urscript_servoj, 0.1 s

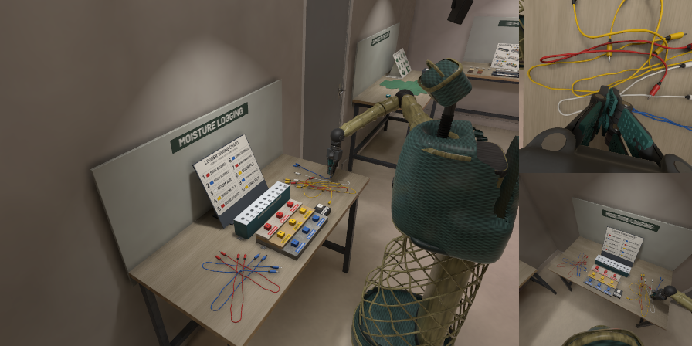R joints 115 75 48 127 88 64 -20, 559 -358 88, 6 14 -99, 94 -35 0, 2. Torso joints 728. Base. Camera 210 1427 1166, 36 -77 -52, -92 -40 -5
servoj([2.0148, 1.3138, 0.8458, 2.2146, 1.5329, 1.1224, -0.3554])
rq_move(251)
set_torso([0.728])
set_base([0.000, 0.000, 0.0000])

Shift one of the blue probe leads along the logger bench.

servoj([1.9562, 1.3630, 0.8248, 2.2659, 1.4561, 1.0411, -0.3344])
rq_move(252)
set_base([0.000, 0.000, -0.0003])
